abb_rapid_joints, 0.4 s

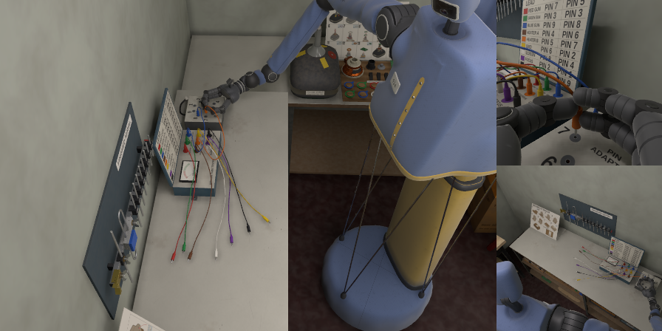R joints 5 72 -55 87 40 23 160, 715 -602 913, 91 41 -6, 42 -91 2, 0, tips 0 -13 160, 15 2 159, -15 11 161. Torso joints 867. Base. Camera 898 1048 2503, -14 -62 -77, -97 24 -2
MoveAbsJ [4.8,72.3,-54.6,87.3,39.6,22.8,159.8], vmax, fine, tool0;
g_MoveTo 0.0;
Set_thumb [0.0,-13.0,160.3];
Set_index [15.2,2.3,159.3];
Set_middle [-15.2,11.0,161.1];
Set_torso [866.7];
Set_base [0.0,0.0,0.0];

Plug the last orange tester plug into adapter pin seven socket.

MoveAbsJ [5.2,71.2,-54.6,86.2,39.1,23.3,159.4], vmax, fine, tool0;
Set_thumb [0.0,8.8,144.1];
Set_index [15.2,-12.2,149.4];
Set_middle [-15.2,-8.0,149.9];
